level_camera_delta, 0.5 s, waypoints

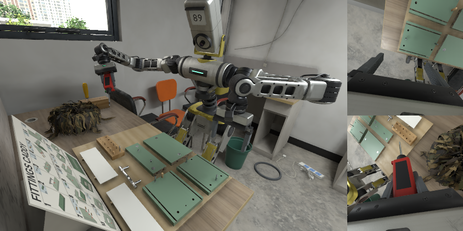R -350 288 960, 27 86 -43, -96 23 -16, 42. L 219 342 528, 0 100 0, -71 0 70, 110. Base. Camera 533, 3 43 90, 100 -6 0

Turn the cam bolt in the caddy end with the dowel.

R462497538484465517490 L500500500 B500500500
